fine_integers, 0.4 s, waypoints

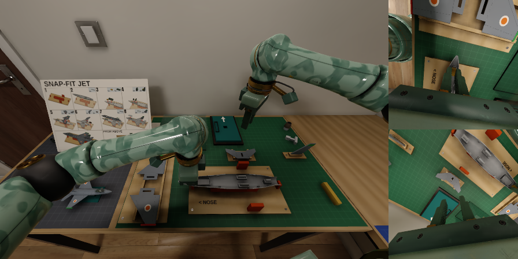R 484 -299 983, 0 1 -100, -56 83 1, 30. L 396 -68 867, 0 0 -100, 96 -27 0, 9. Base. Camera 185 -23 1287, 70 -20 -68, -28 -96 0
48358,-29939,98280,-9281,29999,136,2995,39626,-6813,86738,25030,18984,40,915,0,0,0

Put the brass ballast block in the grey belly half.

48365,-29927,98281,-9281,29999,134,2995,39632,-6804,86746,25027,18982,32,2415,6,-13,3
